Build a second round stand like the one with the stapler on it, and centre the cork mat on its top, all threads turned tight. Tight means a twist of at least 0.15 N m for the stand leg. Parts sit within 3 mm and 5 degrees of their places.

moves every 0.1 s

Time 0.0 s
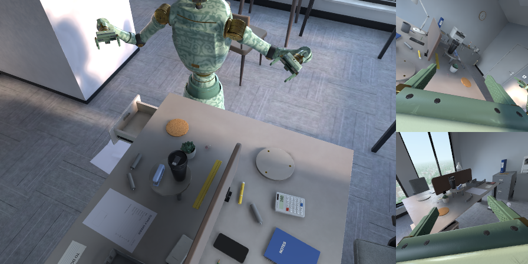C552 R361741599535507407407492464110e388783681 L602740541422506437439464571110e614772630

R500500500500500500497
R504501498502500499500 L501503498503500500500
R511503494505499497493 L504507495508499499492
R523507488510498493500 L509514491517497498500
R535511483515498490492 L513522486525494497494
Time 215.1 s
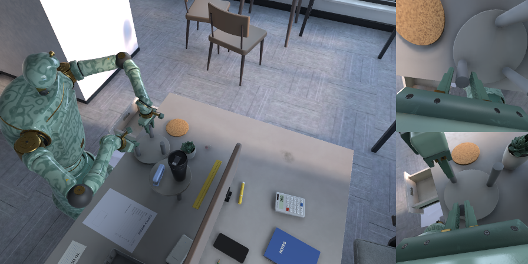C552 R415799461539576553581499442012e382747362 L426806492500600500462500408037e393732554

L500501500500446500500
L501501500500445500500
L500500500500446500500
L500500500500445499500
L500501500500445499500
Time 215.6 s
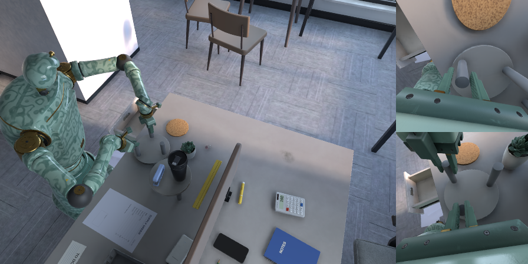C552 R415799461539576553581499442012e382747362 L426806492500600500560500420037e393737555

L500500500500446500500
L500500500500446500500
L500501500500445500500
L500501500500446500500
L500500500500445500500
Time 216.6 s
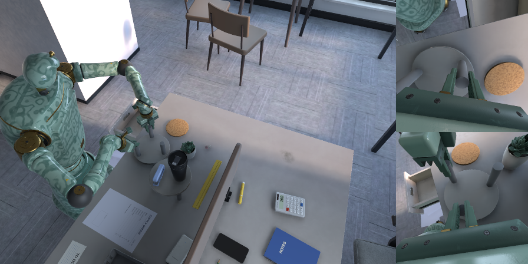C552 R415799461539576553581499442012e382747362 L426806492500600500577500564025e392746556

L500501500500513500500
L500501500500535500500
L500501500500550500500
L500500500500554500500
L500500500500554501500
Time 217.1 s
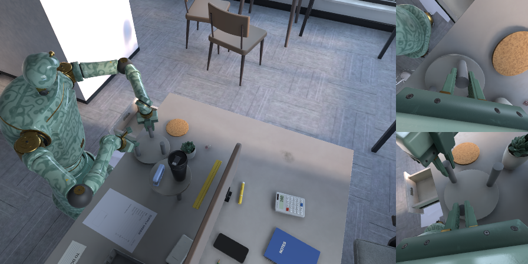C552 R415799461539576553581499442012e382747362 L426806492501600500600499505025e392742556

L500500500500554501500
L500500500500555500500
L500500500500555500500
L500500500500554501500
L499500500501555501500
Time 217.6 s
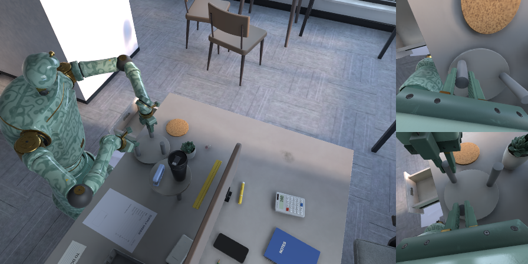C552 R415799461539576553581499442012e382747362 L426806492500600500555499417025e393737555

L499500500501554500500
L499500501500554500500
L499500501501555500500
L500499501501555500500
L500499501501554500500
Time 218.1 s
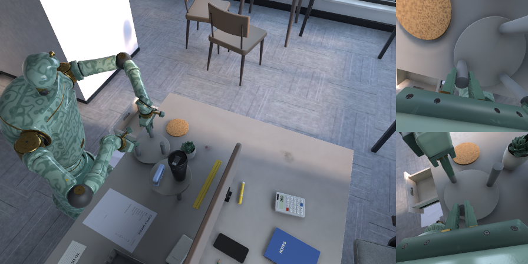C552 R415799461538576553581500442012e382747362 L426807492500600499457500410025e393732554

L500499501501555500500
L500499501501554500500
L500499501501555500500
L501499501501555500500
L501499501501554500500
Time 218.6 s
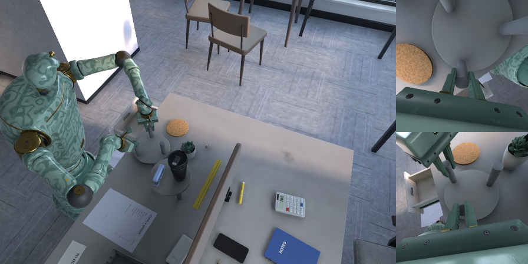C552 R415799461538576553581500442012e382747362 L425807492500600499400500492025e393729553

L501499502501554500500
L501499502501555499500
L502499501501554499500
L502499501501555499500
L502499501500555499500
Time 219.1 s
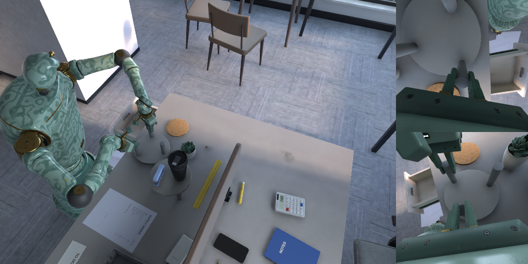C552 R415799461539576553581499442012e382747362 L425807492500600500442500581025e393726552

L502499501500555499500
L502498501500555499500
L502498501500555499500
L502498500500542499500
L502498500500521499500
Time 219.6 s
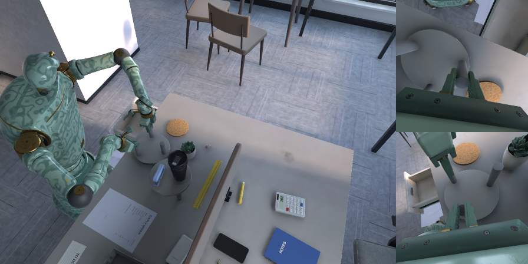C552 R415799461538576553581499442012e382747362 L425807492500600500533500594025e393724551

hold
hold
L502498500500499499512
hold
L500500500500500500500
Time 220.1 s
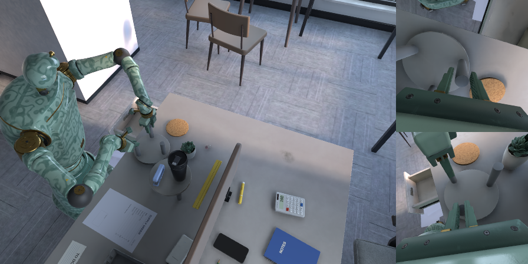C552 R415799461539576553581499442012e382747362 L426806492500600500537500593037e393723551

hold
L500501500500496500500
L500500500500477500500
L500500500500457500500
L500500500500447500500
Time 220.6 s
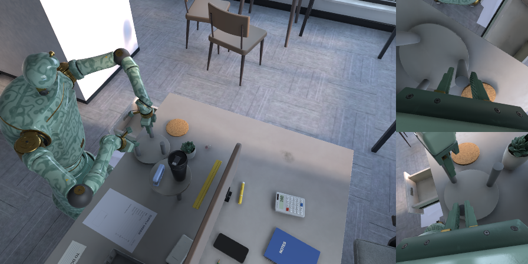C552 R415799461539576553581499442012e382747362 L426806492500600500505500600037e393724551

L500500500500445500500
L501500500500445500500
L500501500500445500500
L500500500499445500500
L500500500500446499500
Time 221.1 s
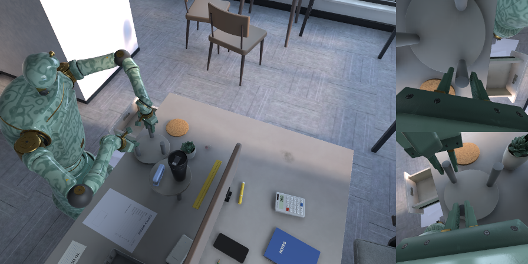C552 R415799461539575553581499442012e382747362 L426806492500600500417500555037e393727552

L500500500500445500500
L500500500500445500500e500502501
L500500501500445500500
L500500500500445499500
L500501500500445500500
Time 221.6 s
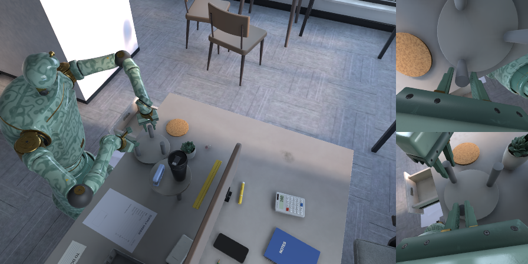C552 R415799461539575553581499442012e382748362 L425806492500600500410500456037e393729553

L501500500500446500500
L500500500500445500500
L500500500500445499500
L500501500500445500500
L500501500500445500500
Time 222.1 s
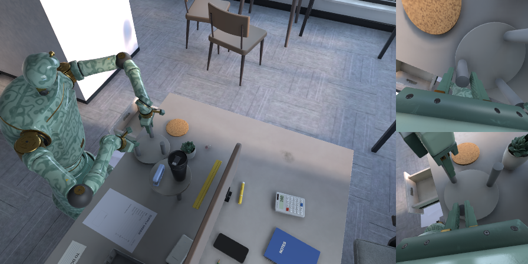C552 R415799461539576553581499442012e382747362 L426806492500600500492500400037e393733554

L500500500500446500500
L500500500500445500500
L500500500500445500500
L500501500500446500500
L500500500500447500500
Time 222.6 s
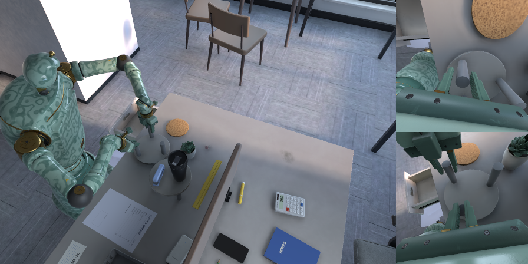C552 R415799461539576553581499442012e382747362 L426806492500600500582500442037e392738556

L500500500500446500500
L500500500501445500500
L500501500501445500500
L501501499500446500500
L500501500500449500500
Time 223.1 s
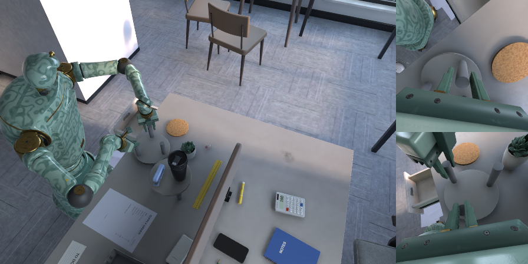C552 R415799461539575553581499442012e382747362 L426806492500600500591500540037e392744556

L500500500500469500500
L500500500500488500500
hold
L500500500500501500480
hold
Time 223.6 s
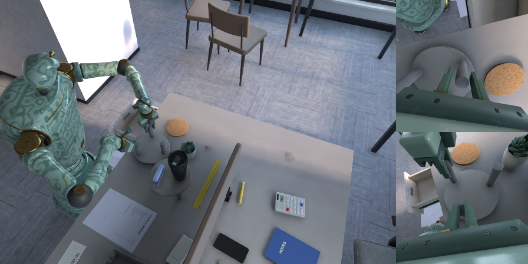C552 R415799461539576553581499442012e382747362 L426806492500600500576500564026e392745556

hold
hold
L500500500500504500500
L500500500500523500490
L500500500500543500500
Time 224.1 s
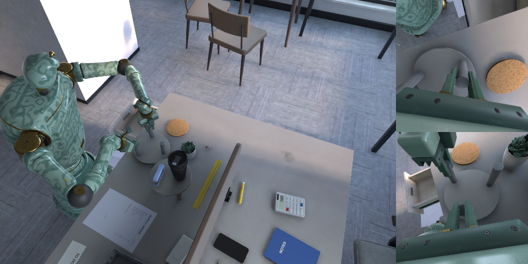C552 R415799461539576553581499442012e382747362 L426806492500600500581500559025e392745556

L500500500500552500500
L500500500500555500500
L500500500500555500500
L500499500500555500500
L500499499500554500500
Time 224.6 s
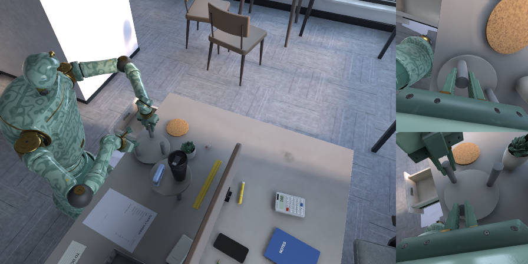C552 R415799461539576553581499442012e382747362 L426807492501600500589500455025e392739556

L500499500500554501500
L499499500500555501500
L499499500500555500500
L499499500500555501500
L499499500500554501500
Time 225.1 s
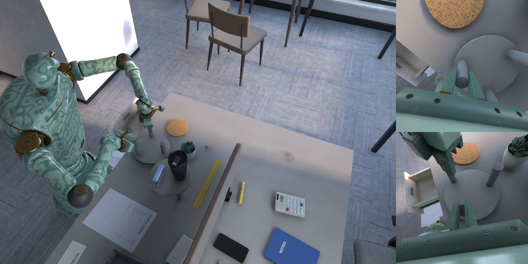C552 R415799461538576553581500442012e382747362 L426807492501600500506500400025e393734555

L499499500501554501500
L499499501501554501500
L499499501501555501500
L500499501501554500500
L500498501501555500500
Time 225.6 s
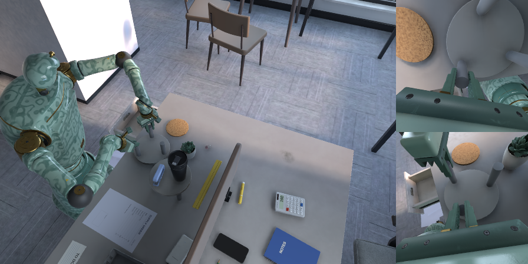C552 R415799461538575553581500442012e382747362 L426807492500600499418500443025e393730554

L500498501501554500500
L500498501501555500500
L501498501501555500500
L501498501501554500500
L501498501501554499500
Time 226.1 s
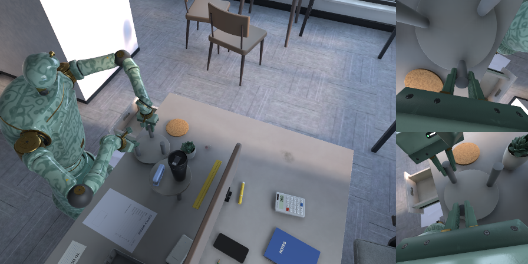C552 R415799461538575553581499442012e382747362 L425807492500600499409500541025e393727552

L501498501501555499500
L502498501501555499500
L502498501501554499500
L502498501501554499500
L502498501500554499500
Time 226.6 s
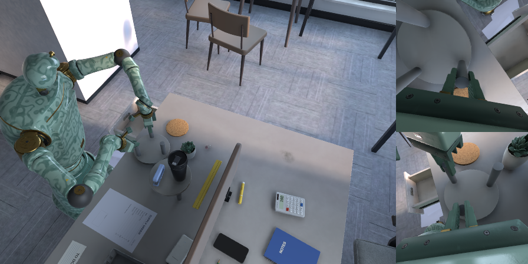C552 R415799461539575553581499442012e382747362 L425807492499600500489500599025e393725551

L502498501500551499500
L502498500500532499500
L502498500500512499500
hold
hold
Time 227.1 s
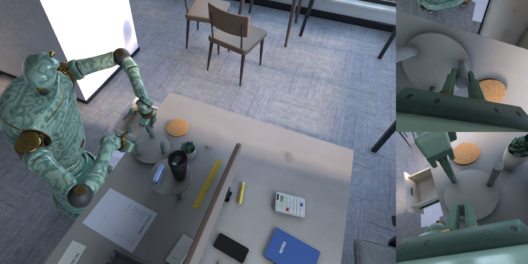C552 R415799461539575553581499442012e382747362 L425807492499600500538500593025e393724551

L501498500500499499512
hold
L501498500
hold
L500500500500496500500
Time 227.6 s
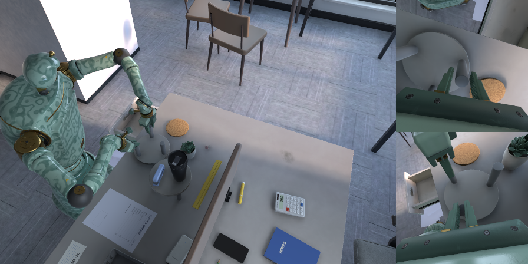C552 R415799461539575553581499442012e382748362 L426806492500600500537500593037e393723551

L500500500500477500500
L500501500500457500500
L500501500500448500500
L500500500500446500500
L501499500500445500500
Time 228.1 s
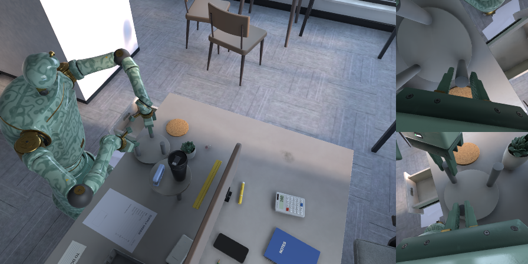C552 R415799461539575553581499442012e382748362 L426806492500600500464500593037e393725551

L500500500500445500500
L500501500499446500500
L500500500500445499500
L500500500500445500500e500501501
Re502498502 L500500499500446500500
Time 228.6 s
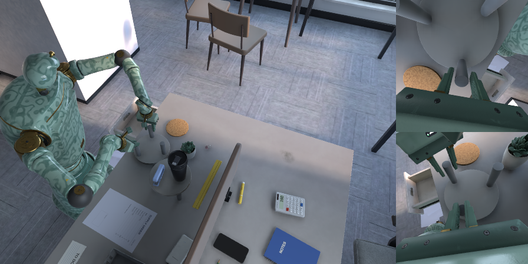C552 R415799461539575553581499442012e382748362 L425806492500600500401500516037e393727552

L501500500500446500500
L500500500500445499500
L500501500500445500500
L500500500500445500500
L500500500500446500500
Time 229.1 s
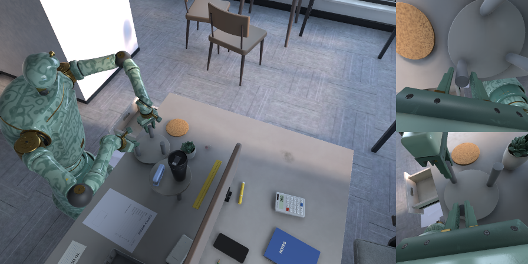C552 R415799461539575553581500442012e382746362 L426806492500600500427500431037e393730553

L500500500500446500500
L500500500500446499500
L500500500500445500500
L500500500500446500500
L500500500500446500500
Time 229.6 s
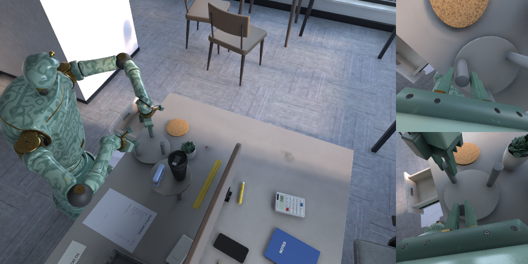C552 R415799461539575553581500442012e382746362 L426806492500600500532500405037e393734555

L500501500500446500500
L500500500500445500500
L500501500500445500500
L500501500500446500500
L500500500500446500500
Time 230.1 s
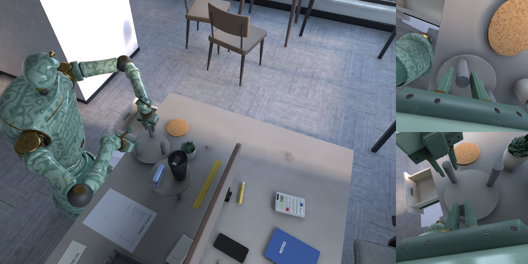C552 R415799461539575553581499442012e382746362 L426807492500600500598500479037e392739556

L500500500500446500500
L500501500501445500500
L500500500501449500500
L500500500500468500500
hold
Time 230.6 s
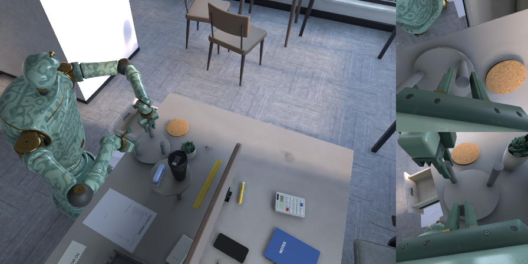C552 R415799461539575553581500442012e382746362 L426806492500600500578500563037e392744556

L500500500500499500500
L500500500500500500480
hold
hold
L500500499
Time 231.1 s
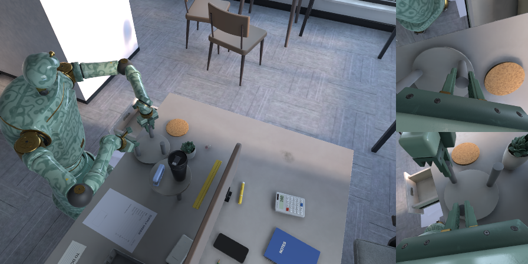C552 R415799461539575553581500442012e382746362 L426806492500600500577500564025e392745556

L500500499500504500500
L500500499500523500500
L500500499500544500500
L500500499500553500500
L500500499500555500500
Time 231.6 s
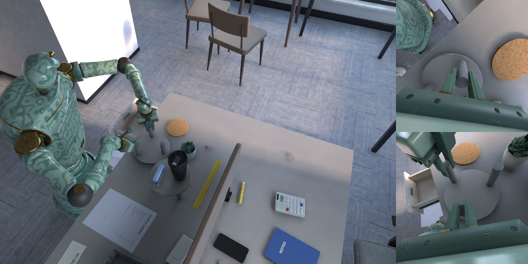C552 R415799461539576553581499442012e382746362 L426806492500600500597500525025e392742556

L500500499500555501500
L499499499500556501500
L499499499500556501500
L499499499500555501500
L499499499500555501500
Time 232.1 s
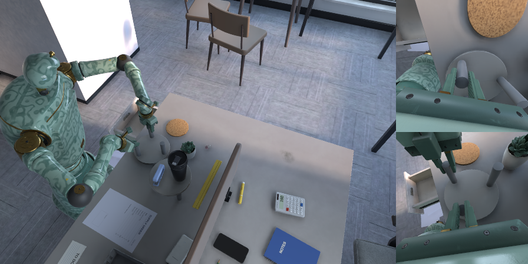C552 R415799461538576553581500442012e382746362 L426807492501600500563499422025e393736555

L499499499500555501500
L499499500500555501500
L498499500501555501500
L499499500501555500500
L499499501501555500500
